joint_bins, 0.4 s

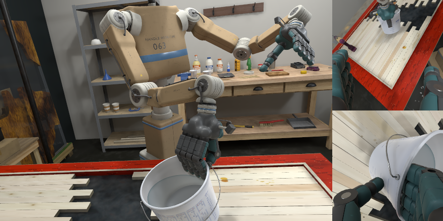R joints 30 5 77 -13 -103 99, 586 -303 170, 9 -33 -94, -12 -94 32, 12, tips 0 -21 179, 43 16 183, 14 16 183, -14 16 183, -43 16 183. L joints 39 39 82 88 -99 5, 598 217 439, 11 -76 -64, -92 17 -35, 156, tips 0 97 180, 43 -93 183, 14 -93 183, -14 -93 183, -43 -93 183. Torso joints 733. Camera 1029 -767 595, -74 59 -32, 64 76 -10

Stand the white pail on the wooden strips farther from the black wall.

118 140 150 150 126 135 0 128 128 128 128 128 128 128 128 128 128 128 128 128 128 128 128 128 128 128 128 128 255 128 128 128 128 128 128 128 128 128 128 128 128 128 128 128 128
